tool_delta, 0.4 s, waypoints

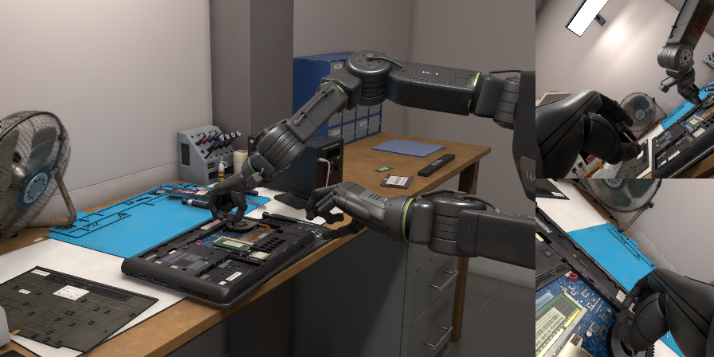R -85 408 1086, -10 99 5, -87 -12 47, 0, tips 15 30 91, 15 48 92, 6 36 62, -8 34 55, -18 33 50. L 81 304 803, -65 64 40, 54 77 -34, 23, tips 13 -22 105, 20 -57 106, 5 -57 105, -8 -34 55, -18 -33 50. Camera 450, 0 28 96, 100 0 0

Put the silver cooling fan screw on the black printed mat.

R500498508490491554500t500500500i500500500m500501499r500500500l500500500 L500500500500500500501t500500500i500501500m500501500r500499500l500500500
